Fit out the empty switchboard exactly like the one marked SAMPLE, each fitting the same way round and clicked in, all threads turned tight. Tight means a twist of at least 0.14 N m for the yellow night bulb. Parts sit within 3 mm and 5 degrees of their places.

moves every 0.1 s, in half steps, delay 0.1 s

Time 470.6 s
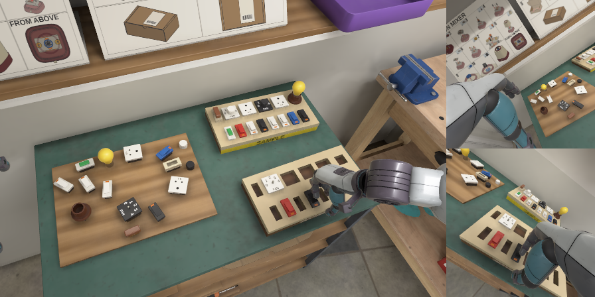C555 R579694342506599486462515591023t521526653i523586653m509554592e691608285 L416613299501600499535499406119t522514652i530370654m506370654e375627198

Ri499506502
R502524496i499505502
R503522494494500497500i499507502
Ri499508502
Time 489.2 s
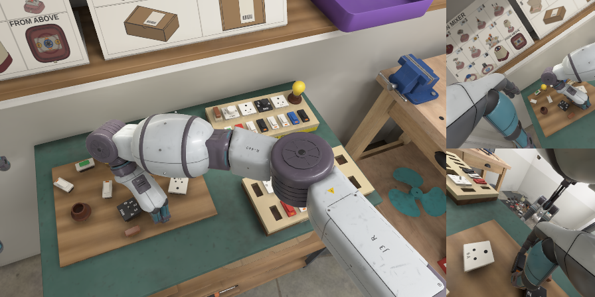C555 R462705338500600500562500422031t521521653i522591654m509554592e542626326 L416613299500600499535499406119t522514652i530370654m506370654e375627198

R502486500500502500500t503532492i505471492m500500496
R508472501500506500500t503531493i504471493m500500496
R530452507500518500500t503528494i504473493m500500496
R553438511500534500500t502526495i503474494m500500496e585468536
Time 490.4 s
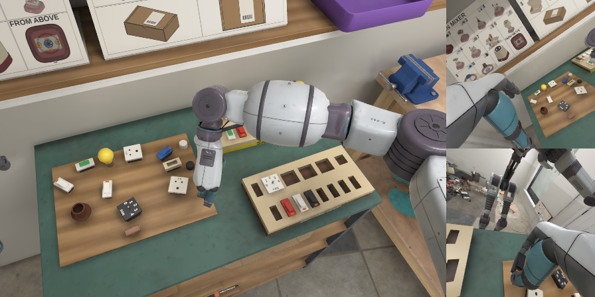C555 R503687346501600502474502404031t522522653i522591655m509555579e607617336 L416613299501600500535499406119t522514652i530370654m506370654e375627198

R621500521498578502500i502486498e672494445
R619500521498578502500e665490433
R619502521498576502500i502485497e656490422
R619498521500576502500e645486413
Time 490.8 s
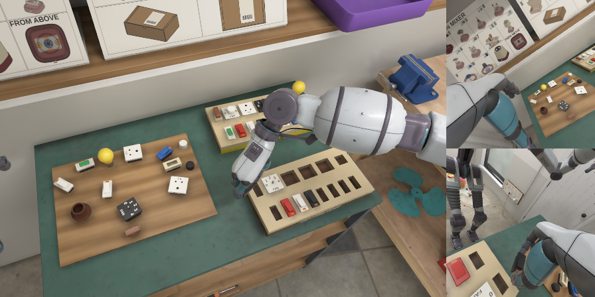C555 R528687350501600500426501433031t522522653i522591655m509556579e643616326 L416613299501600499535499406119t522514652i530370654m506370654e375628198

R619502519500576500500t501514498i502486497e635486406
R619502519500576500500e624484401
R619500521500576502500t501516497i502485497e610486398
R617498521502576502500t501517497i502484497
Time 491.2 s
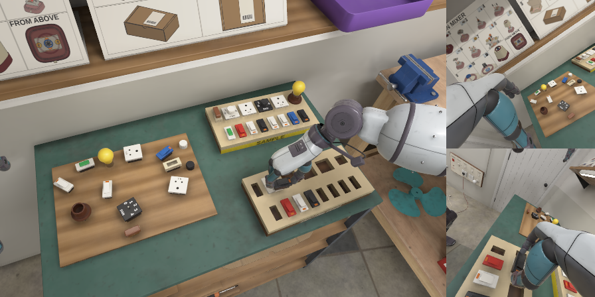C555 R553687354501600500401500484031t522522653i522590655m509556579e672613306 L416613299501600499535499406119t522514652i530370654m506370654e375628198

R617500521502576500500t501518497i502483497
R617502521500576500500t502519497i503481497
R615500521500576500500i503481496
R615502521502576498500
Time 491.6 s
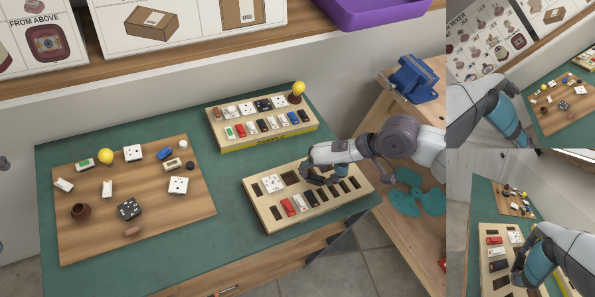C555 R579687359499600499408499540031t522522653i522590655m509556579e691611284 L416613299501600500535499406119t522514652i530370654m506370654e375628198

R615506521502574498500t501517497i502483496
R609512518502570498500t501516498i502485497
R591520516502558498500
R567526512500544498500t501517497i502484497
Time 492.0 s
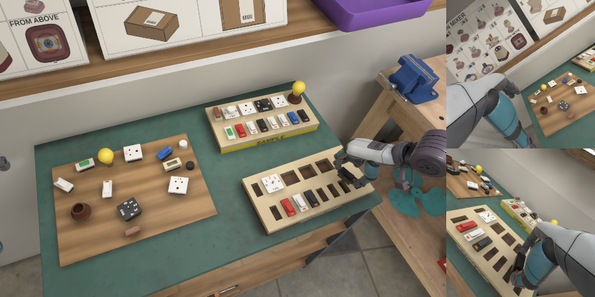C555 R603688363498600500442499582031t522522653i522590655m509556579e701610266 L416613299501600499535499406119t522514652i530370654m506370654e375628198

R537522509500526496500
R516518505500512496500
R504512502
hold
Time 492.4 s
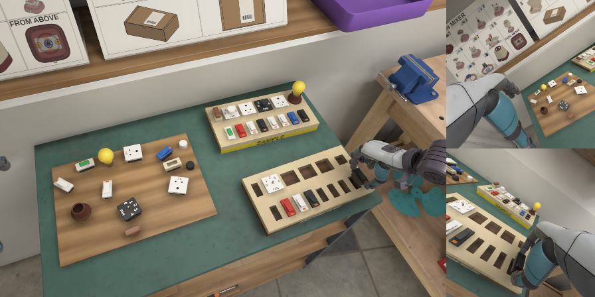C555 R612693365499600500462500592031t522522653i522590655m509556579e702610263 L416613299501600499535499406119t522514652i530370654m506370654e375628198

hold
hold
R500504500495500506500
R500508500486500517500
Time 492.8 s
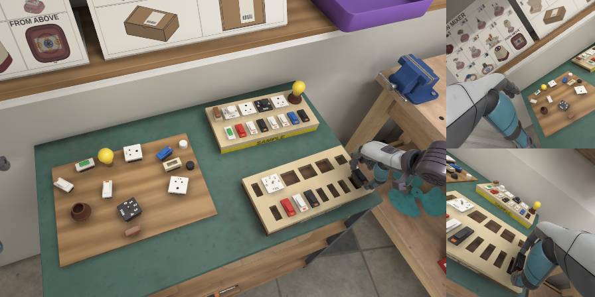C555 R612693365499600500462500592031t522522653i522590655m509556579e702610263 L416613299500600499535499406119t522514652i530370654m506370654e375628199

R502510500480500524500
R504510502482500522500
R506510505486500517500
R504508504493500509500
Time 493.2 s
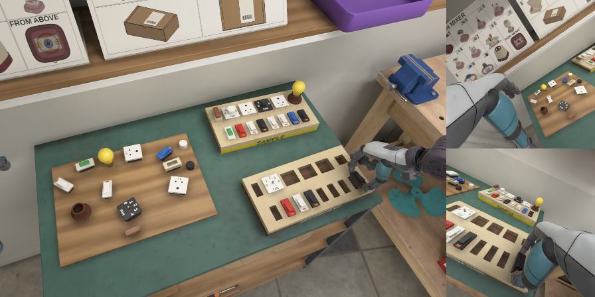C555 R612695364484598488461506592031t522522653i522590655m509556579e702610263 L416613299500600499535499406119t522514652i530370654m506370654e375628199

R502508504
R502506504
R503506506t501518497i502483496
R505504509
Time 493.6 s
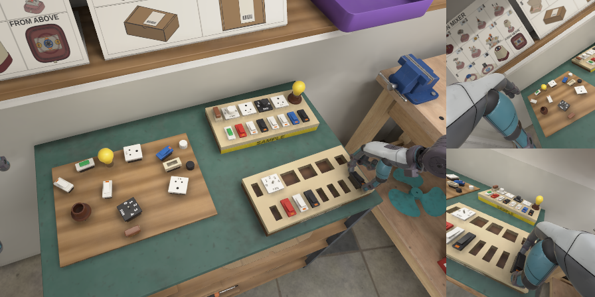C555 R613697365482597486461506592031t522522653i522590655m509556579e702611264 L416613299501600499535499406119t522514652i530370654m506370654e375628198

R504504504500500498500
R498506500509500489500t501522496i503482496
R492508495518500480500t501525496i503479496
R491510493520500478500t501526495i503478495
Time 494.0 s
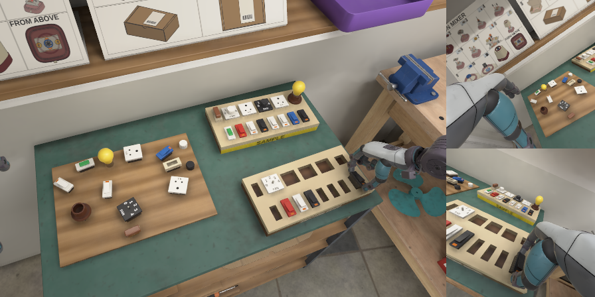C555 R613697366487599490461504592031t522521653i522589654m509556579e702611264 L416613299500600499535499406119t522514652i530370654m506370654e375628198

R491514493518500482500
R493518493511500489500t502524495i503479495
R496518496505500494500t502524496
R498514500
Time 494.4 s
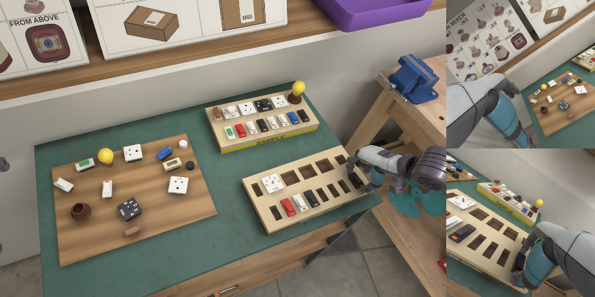C555 R612699364497600500462499592031t522521653i522589654m509556579e702611264 L415613299501600499535499406119t522514652i530370654m506370654e375628198

hold
Rt502522496i503481496
hold
Rt501520497i502483497
R500508500t501509499i501492499
Rt500499500i500501500
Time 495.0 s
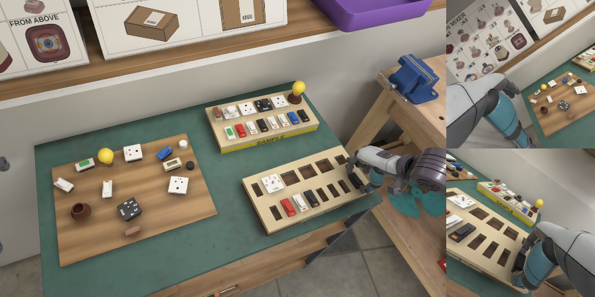C555 R612699365498600500462499592032t522520653i522590654m509556579e702611264 L416613299501600499535499406119t522514652i530370654m506370654e375628199

R500506500
hold
R500504500t500499500i500501500
R500502500t500499500i500502500
R500488500t500495500i500507500m500499502
R500470498t500491500i500513500m500499507
R500460496t500493500m500498509
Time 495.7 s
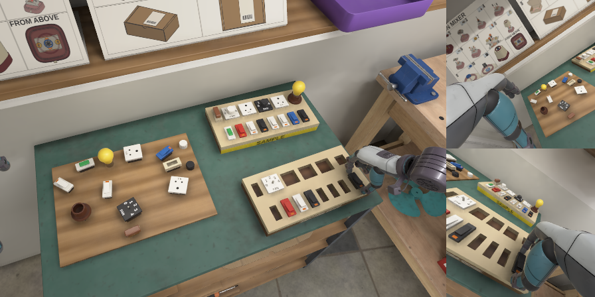C555 R612698364498600500462499592036t522518653i522593654m509555579e702611264 L416613299501600499535499406119t522514652i530370654m506370654e375628199

R503466492t500497500m500499509
R513480473500500498500i500501500m499500507e513500469 Le500500498
R523492448t500501500e519502446
R525500444500500498500m500501503
